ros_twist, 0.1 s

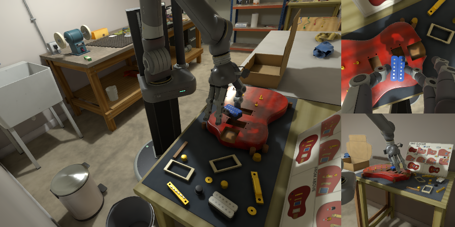R 455 205 964, 24 14 -96, 30 -95 -7, 32, tips 0 -30 176, 30 95 176, 0 26 178, -30 102 174. Base. Camera 995 -121 1386, -81 13 -58, 24 96 -11

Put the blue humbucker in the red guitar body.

twist: {linear: {x: -0.053, y: 0.110, z: -0.006}, angular: {x: -0.18, y: -0.07, z: 0.65}}
gripper: {position: 0.017}
thumb: {thumb_x: 0.000, thumb_y: 0.000, thumb_z: 0.000}
index: {index_x: 0.000, index_y: 0.000, index_z: 0.000}
middle: {middle_x: 0.000, middle_y: 0.000, middle_z: 0.000}
ring: {ring_x: 0.000, ring_y: 0.000, ring_z: 0.000}
cmd_vel: {linear: {x: 0.000, y: 0.000}, angular: {z: 0.00}}
